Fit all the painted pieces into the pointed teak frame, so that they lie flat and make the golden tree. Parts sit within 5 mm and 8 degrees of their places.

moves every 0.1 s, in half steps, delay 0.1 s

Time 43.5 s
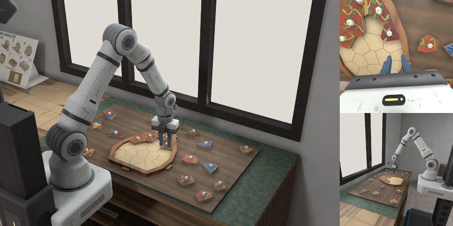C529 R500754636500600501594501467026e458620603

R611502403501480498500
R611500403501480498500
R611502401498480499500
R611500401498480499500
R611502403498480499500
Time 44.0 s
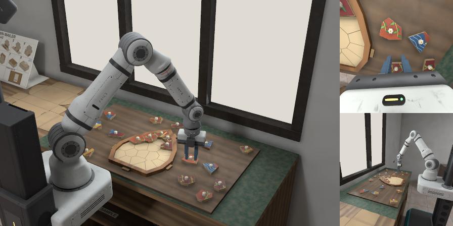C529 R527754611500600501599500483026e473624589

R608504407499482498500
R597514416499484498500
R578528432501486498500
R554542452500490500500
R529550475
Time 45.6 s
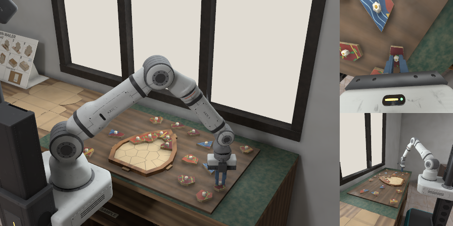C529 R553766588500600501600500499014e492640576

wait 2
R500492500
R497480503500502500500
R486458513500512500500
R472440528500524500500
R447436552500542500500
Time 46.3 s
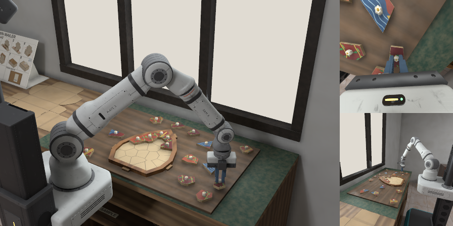C529 R552762589501600501600499496013e490637576

R422444574500560500500
R405466591500574500500
R397484599499580502500
R394496602499584502500
R394500602499584502500
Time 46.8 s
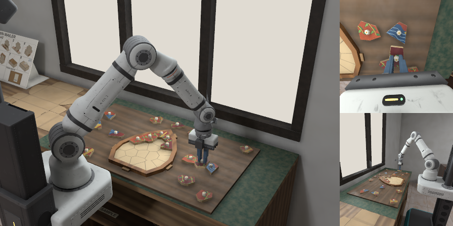C529 R533751607501600500585499447013e475624585

R394500602502584501500
R395500600502584501500
R398506597502580501500
R406516589502574501500
R428530570502558501500
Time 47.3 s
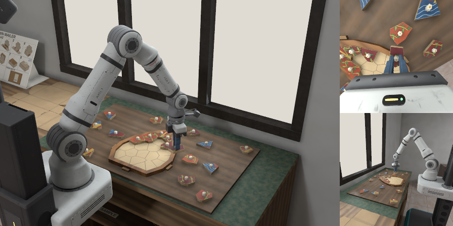C529 R507751633501600500528500404013e462620599

R450540549502540501500
R474536526502522501500
R491524510
R499510502500502500500
hold
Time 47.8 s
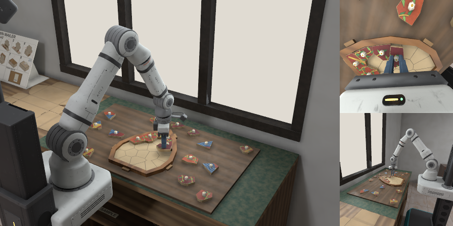C529 R495759644501600501497501400013e459624608

hold
hold
R500500500
R500506500
R500510500
R500512500
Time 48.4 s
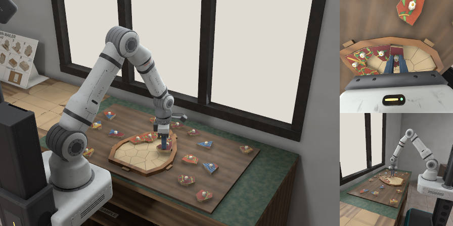C529 R496760644501600501497501400013e460624608

R500512500
R500512500
R500512500
R501510502
R503508503
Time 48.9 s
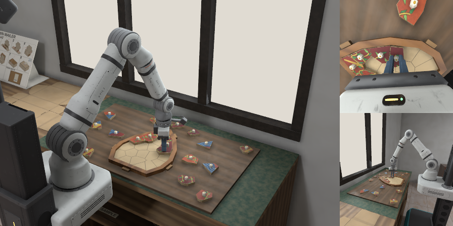C529 R496763644501600501497501400013e461626610

hold
R500500500
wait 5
R500500500500500500513
hold
hold
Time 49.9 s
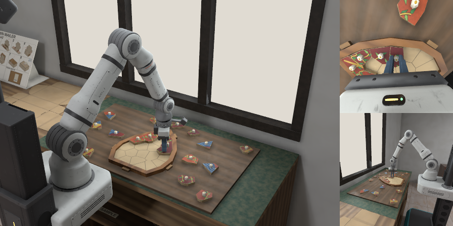C529 R496764645501600501497501400015e462627610

hold
R501498498
R501490498
R500482500
R505466505500498500500
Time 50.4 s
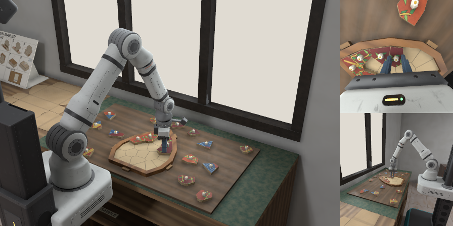C529 R496763644500600501497501400026e462627610

R510456515500492500500
R528462534500482500500
R547478558500470500500
R567494582499458502500
R580500598500448500500
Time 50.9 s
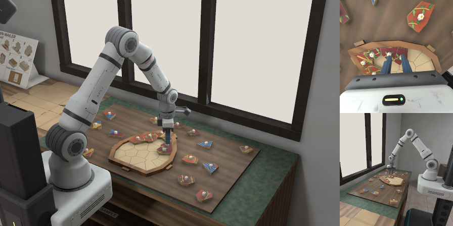C529 R501755651501600501508501400026e460625610

R586504606500444500500
R585508608501442498500
R582520603500446500500
R575532592500450500500
R556544571502462501500
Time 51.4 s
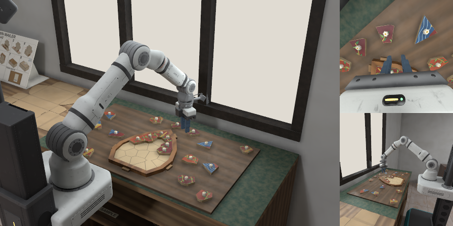C529 R522756676500600500553500415026e470645622

R537546549502474499500
R519536524
R508522510501496498500
hold
hold
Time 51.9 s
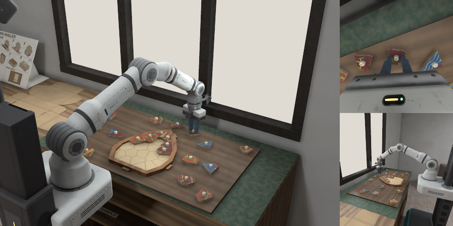C529 R531765688500600500569500428026e476662629

hold
R500502500
R500502500500498500480
hold
hold
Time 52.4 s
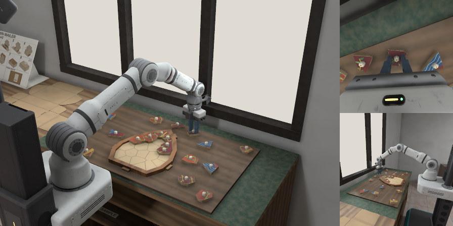C529 R531766688500600501570500428026e476663629

hold
hold
hold
hold
R501492498
R497480495500502500500
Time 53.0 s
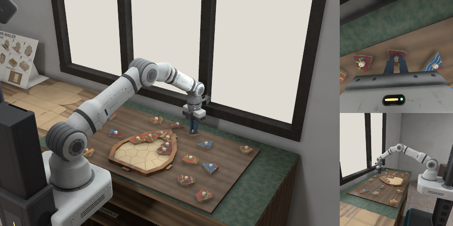C529 R531766688500600501570500428013e476663629

R490456483500508500500
R478438465500516500500
R459436435500526500500
R439450409500538500500
R428470390500546500500
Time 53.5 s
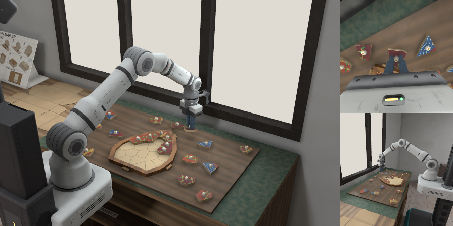C529 R525754678500600501559500419013e472649624

R424486380500550500500
R421496376499550502500
R421498378499552502500
R423504384499550502500
R431512395498544501500
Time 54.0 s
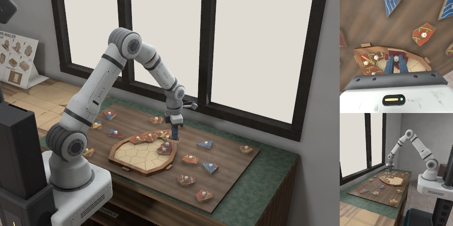C529 R505752649501600501519501402013e462626608

R447528420498534501500
R465536445500522500500
R482532473500512500500
R492520490
hold
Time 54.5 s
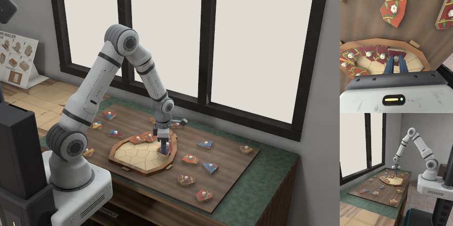C529 R495759633501600501497501400013e460621602

R500504500
hold
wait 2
R500502500
R500506500
R502510501
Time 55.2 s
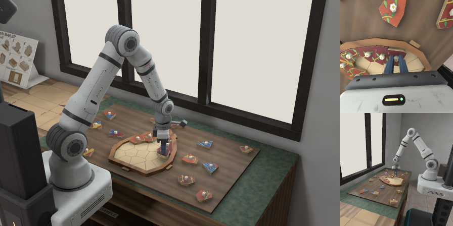C529 R495760633501600501497501400013e461622603

R500512500
R500512500
R498512499
R502510501
R503510503
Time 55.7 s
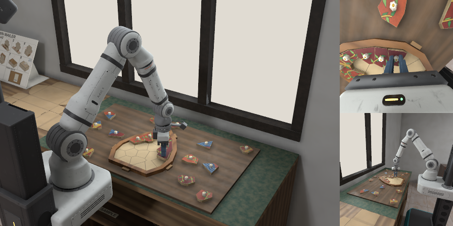C529 R495763633501600501497501400013e462623604

R503508503
hold
hold
R500500500500500500513
hold
hold
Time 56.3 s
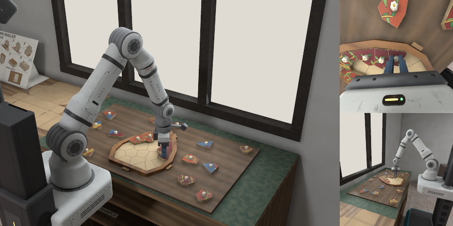C529 R496764634501600501497501400013e463624605

hold
R500500500
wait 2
R500492500
R504484501500498500500
R519470499500486500500
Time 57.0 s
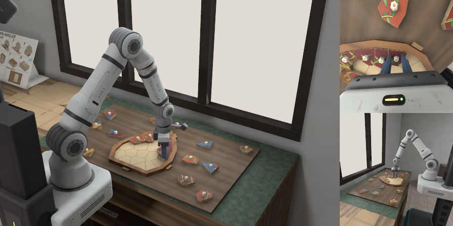C529 R496764634501600501497501400026e463624605

R540462496500472500500
R574468495500450500500
R600484491500432500500
R610510490500424500500
R602526492500428500500
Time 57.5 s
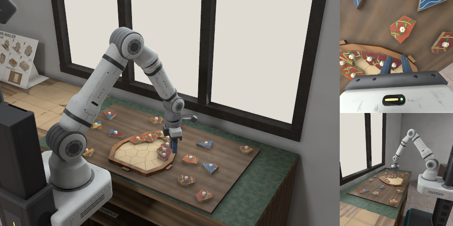C529 R509757633501600501529501404026e466624601

R572538494498448499500
R540542496498468499500
R515534498
R504520499501496498500
hold
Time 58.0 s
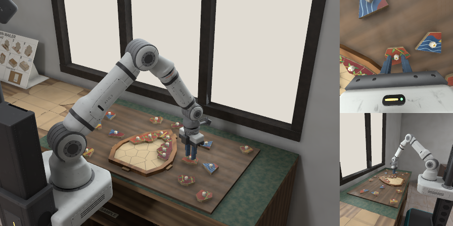C529 R525765631500600500564500423026e477634601

hold
hold
R500500500500500500480
hold
hold
hold
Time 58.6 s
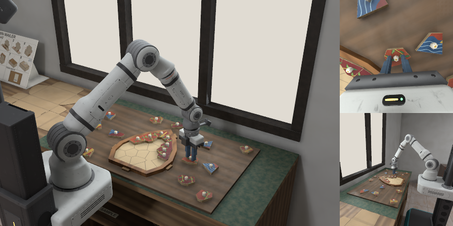C529 R525766631501600500564500423023e478635602

hold
hold
R500496500
R500488500
R491472504500506500500
